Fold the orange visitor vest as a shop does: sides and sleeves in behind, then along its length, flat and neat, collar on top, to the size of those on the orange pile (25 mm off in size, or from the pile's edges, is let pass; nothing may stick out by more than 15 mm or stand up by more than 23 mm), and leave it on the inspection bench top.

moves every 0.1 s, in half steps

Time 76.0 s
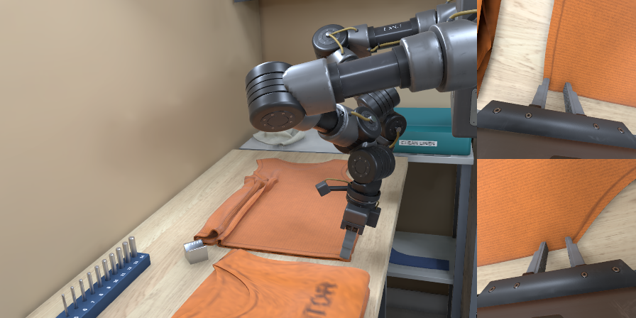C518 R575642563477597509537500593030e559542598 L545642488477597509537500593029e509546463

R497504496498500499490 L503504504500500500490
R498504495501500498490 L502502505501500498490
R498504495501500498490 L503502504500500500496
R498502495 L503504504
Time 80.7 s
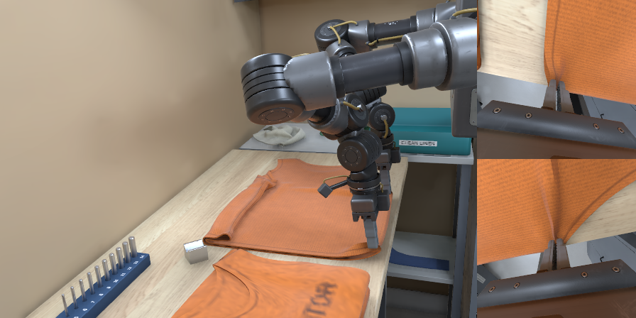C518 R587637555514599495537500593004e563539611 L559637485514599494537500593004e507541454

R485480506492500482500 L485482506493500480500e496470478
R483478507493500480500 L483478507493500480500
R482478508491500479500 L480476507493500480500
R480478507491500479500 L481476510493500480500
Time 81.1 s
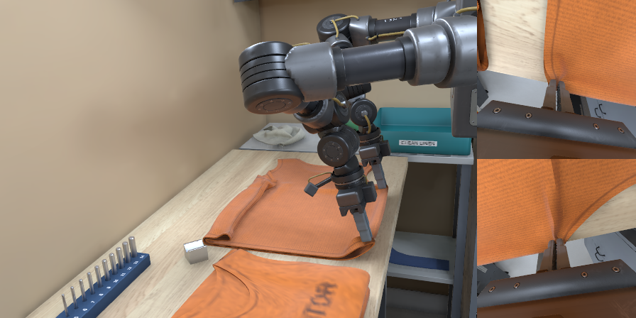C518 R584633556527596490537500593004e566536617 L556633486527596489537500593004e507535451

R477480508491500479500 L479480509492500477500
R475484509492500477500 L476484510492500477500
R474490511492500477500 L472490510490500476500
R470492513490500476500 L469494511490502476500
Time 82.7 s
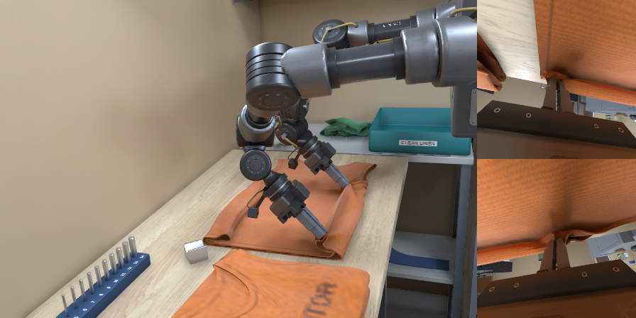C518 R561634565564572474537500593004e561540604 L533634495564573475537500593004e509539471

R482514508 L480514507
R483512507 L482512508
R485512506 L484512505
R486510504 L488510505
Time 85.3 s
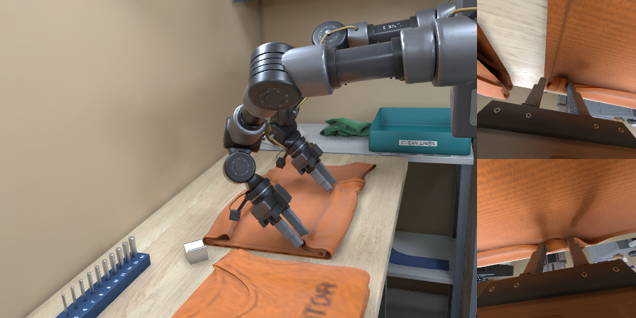C518 R552636572560576476537500593042e560540601 L522636496560576476537500593042e510539476

R474464511512500529500 L472464510512500529500
R469452511514500537500 L471450512515500535500
R469440511515500540500 L470440513516500538500e489420433
R471432512515500540500 L471432512516500538500e496422436
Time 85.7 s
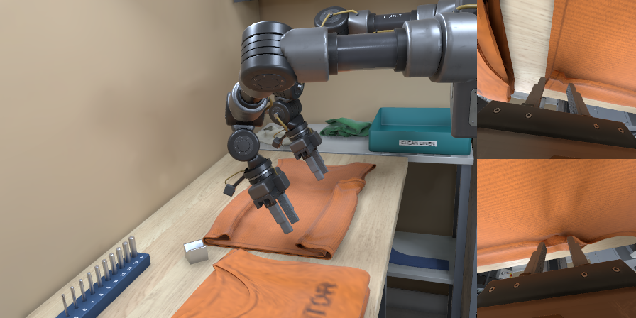C518 R547627575541590484537500593042e564529612 L516627499541590483537500593042e508526464

R475428509514500537500 L474430511516500538500e502426442
R475428509514500537500 L475428512516500538500
R477432506514500537500 L478432511516500538500
R475438505516500538500 L479436514516500538500
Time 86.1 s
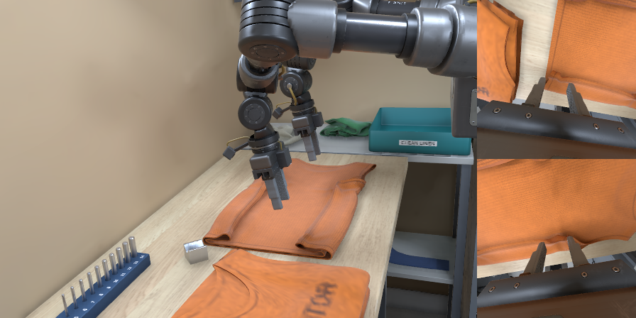C518 R542614576517598493537500593042e569515619 L511614501517598493537500593042e508513453

R472444505516500538500 L478444515516500538500
R472452505514500537500 L475452516514500537500
R475458505513500534500 L476460514513500534500
R480468503512500532500 L483468511512500532500
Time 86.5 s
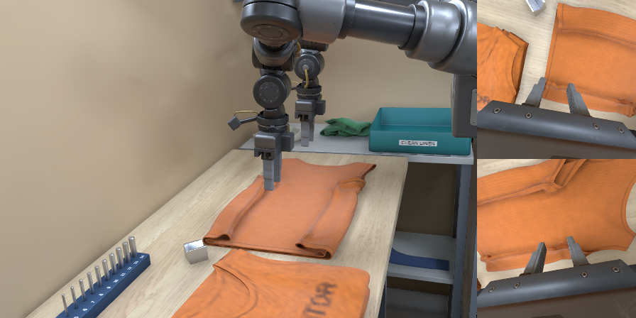C518 R537604577492600503537500593042e572506621 L507604504492600504537500593042e510505448

R487478502512500529500 L490478506512500529500
R496488500507500520500 L497488501507500520500
R500496500504500509500
L500498500501500503500
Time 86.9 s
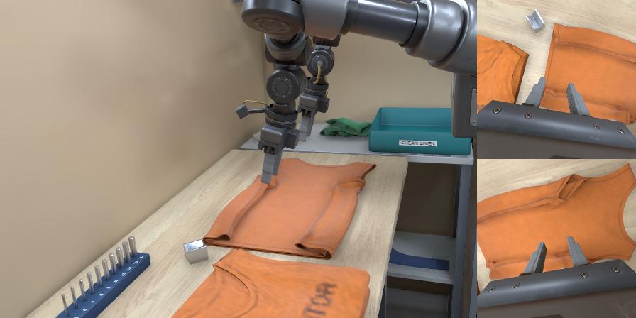C518 R535600577477597509537500593042e572503620 L506600504478597509537500593042e511503446

L499500502
R500500500
hold
R501508498e499502497 L501508498e501504503
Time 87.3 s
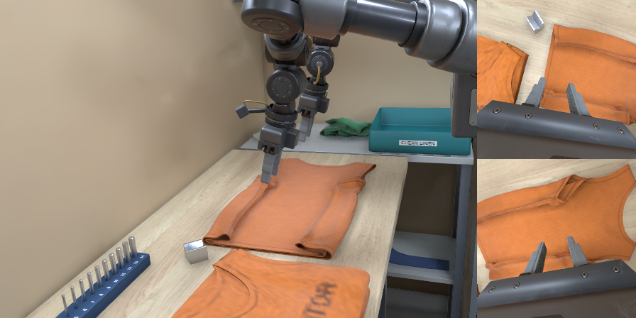C518 R535601578478597509537500593042e572503619 L506601505478597509537500593042e511503446

R500524500e499518497 L501524498e501520503
R500542500e499538497 L500544500e499540502
R500556500e498554499 L499556502e499554502
R500560500e497556501 L499560502e499556502
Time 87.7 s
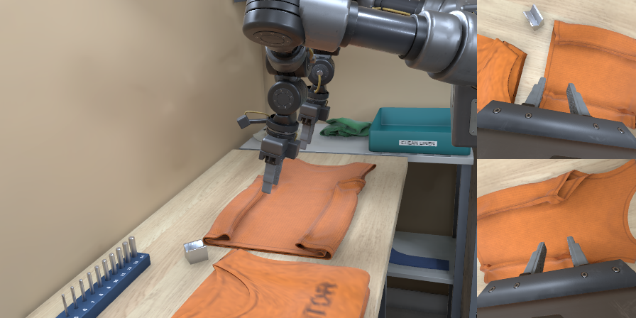C518 R535608577478597509537500593042e572510619 L506608505478597509537500593042e511509447

R500554500e499552502 L500554500e499552502
R500546500e500548500 L503546499e500548500
R502542501e502544501 L503542499e501546498
R502536501e504540500 L501536498e502540496
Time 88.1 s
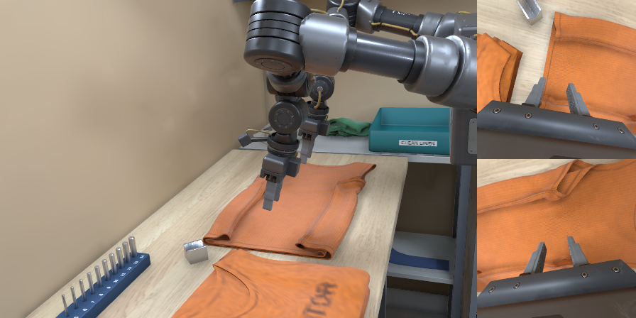C518 R535618577478597509537500593042e572519619 L506618505478597509537500593042e511519447

R500522500e504524500 L500522500e502526496
Le503508499
hold
hold
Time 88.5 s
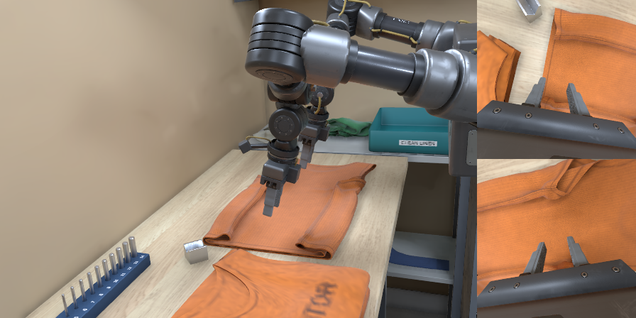C518 R535620578478597509537500593042e572522619 L506620505478597509537500593042e511522447

hold
hold
R497500496500494500500 L489500508500494500500
R496500491500490500500 L477500517500490500500
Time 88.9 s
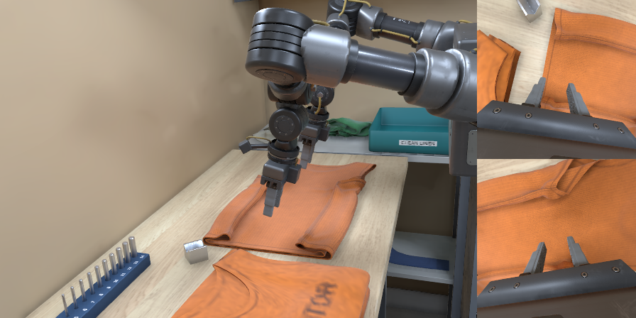C518 R535621577478597509536500593042e572522619 L505620505477597509536500593042e511522447

R494498485501484498500 L465498527500484500500
R492498482499482497500 L458498532499482502500
R489496478500478496500 L450496537501478503500
R490498476500476496500 L447498539501476503500
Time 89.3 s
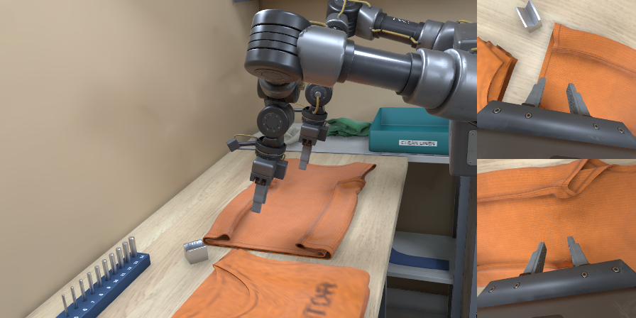C518 R533620574478597506525500597042e571522617 L497620511476597506525500597042e511523454

R489498474500474496500 L440496543499474502500
R488498471499472497500 L437496545499472502500
R487496470499470497500 L434494551501470503500
R487496473500470496497 L434496551501470503497e508512570
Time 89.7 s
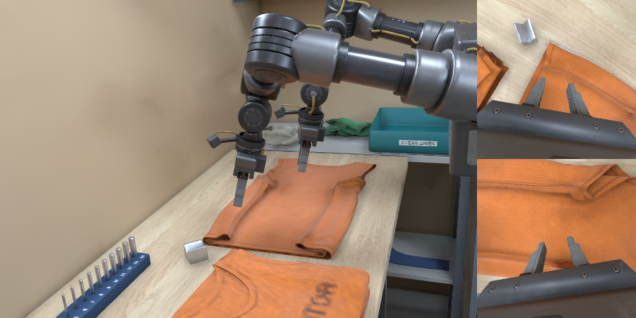C518 R531620569480598502506499600042e570523615 L485619520475597501506500600042e511526465

R488496471500470496500 L435496549501470503500e511512576
R487496470500470496500 L435496549501470503500
R488496471500472496500 L439496545501472503500
R488496475500474496500 L443498542501474503500
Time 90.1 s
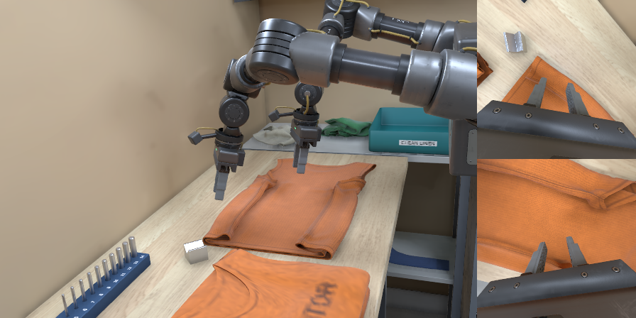C518 R528619563483599499486499599039e568522611 L473619529474596496486500599039e514529480

R492498477499478497500 L448498538499476502500
R493498480499480497500 L454498534499480502500
R493498483499484497500 L461496529499482502500
R493498487499486497500 L470498522501486503500
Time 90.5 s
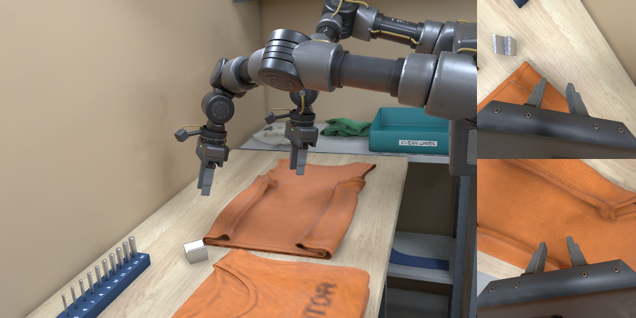C518 R527619559486599496472500596039e566522608 L464618536475596492472500596039e519536495

R496498491 L481498515
R500500496500496500500
R501500498
hold
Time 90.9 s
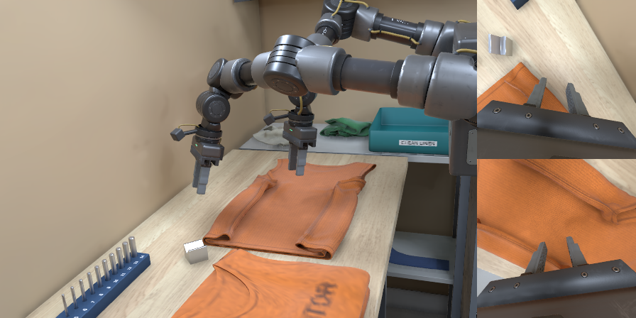C518 R526618558487599496468500595039e566522607 L461618538474596492469500595039e521538500

hold
B500500497
B500500489
B500500475
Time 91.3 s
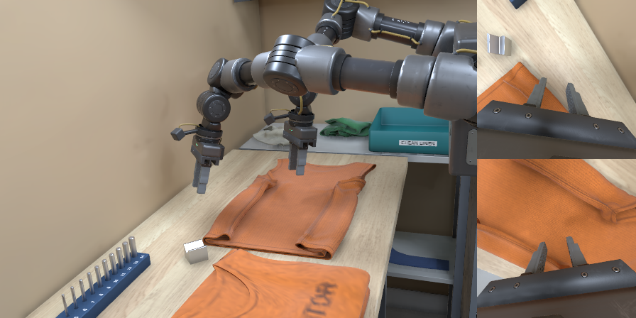C518 R526618559487599496469500595039e567522608 L461618540474596492470499595039e521538501

L503500504 B500500462
R503498506 B500500450
L503500506 B500500439
L503498504 B500500431
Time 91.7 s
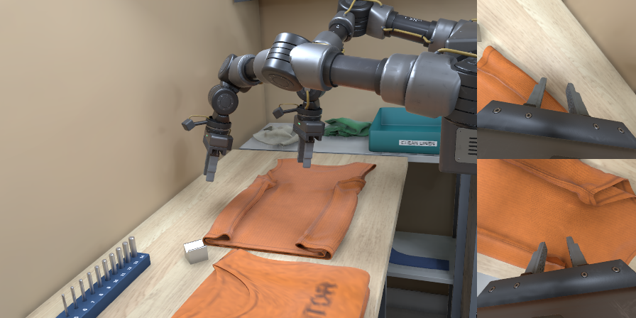C518 R535618574486599498482500598039e582522617 L468618564473596496483499598039e522538518

R502500501 B500500425
L502498501 B500500421
B500500419
B500500420
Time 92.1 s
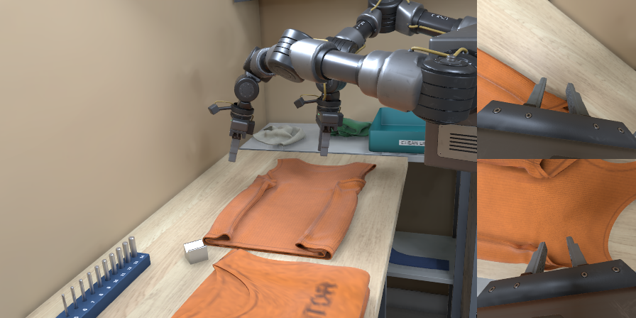C518 R553618596486599501504500600039e607522628 L485618601473596502505500600039e528538544

B500500422
B500500428
B499500435
B499500446
